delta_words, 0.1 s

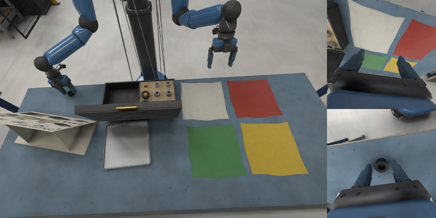R -627 762 528, 1 100 -8, 100 0 8, 57. L 259 564 535, 3 94 -34, 100 0 8, 94. Base. Camera 788, -3 89 46, 100 4 0

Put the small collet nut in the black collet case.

R down 2 tipaway 0 L right 0
